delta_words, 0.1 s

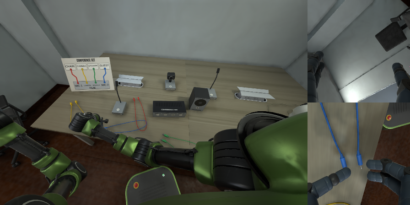R -357 672 297, 1 100 -5, 12 -5 -99, 26, tips 0 -22 129, 12 21 130, -12 21 130. L -753 351 261, -78 -4 62, -46 70 -54, 126, tips 0 75 145, 12 -74 147, -12 -74 147. Base. Camera 1476, 0 78 63, 100 0 0

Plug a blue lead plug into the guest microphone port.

R left 2 down 31 near 3 ccw 4 close 1t500500500i500500500m500500500 L right 0i500500500m500500500 B500500500
